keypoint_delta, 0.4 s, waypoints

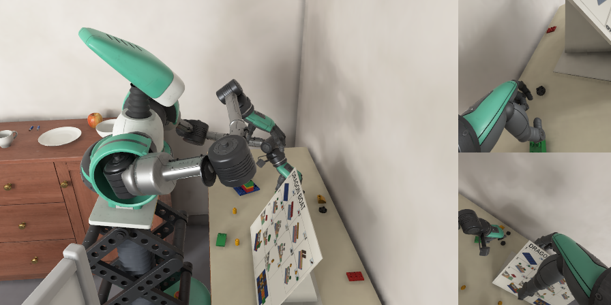R 96 627 1123, 0 100 -1, 100 0 2, 96, tips 15 -12 123, 21 106 124, 4 106 125, -13 107 122, -28 104 102. L 216 933 1256, -2 100 0, -83 -2 56, 26, tips 16 -18 107, 16 -75 107, 6 -43 75, -10 -40 66, -22 -39 59. Base. Camera 1700, -1 50 87, 100 2 0

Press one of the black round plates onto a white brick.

R500500500500500500500500500 L544524451507501506494500490t500500500i500500501m500500500r500500500l500500500 B500500500
